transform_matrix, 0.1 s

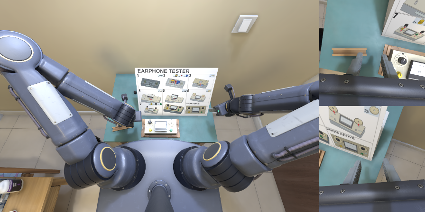R 359 -304 903, 38 18 -91, 41 -91 0, 47. L 299 143 892, 29 6 -95, 12 -99 -2, 40. Base. Head 0 63. Camera 35 0 1563, 45 0 -89, 0 -100 0
right matrix: 0.825 0.415 0.383 0.359 0.375 -0.910 0.177 -0.304 0.422 -0.002 -0.907 0.903; gripper: 0.047
left matrix: 0.948 0.124 0.292 0.299 0.112 -0.992 0.058 0.143 0.297 -0.023 -0.955 0.892; gripper: 0.040
base: 0.000 0.000 0.000
head: 0.000 1.099

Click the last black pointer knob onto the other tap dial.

left matrix: 0.959 -0.041 0.280 0.306 -0.044 -0.999 0.003 0.171 0.279 -0.015 -0.960 0.893
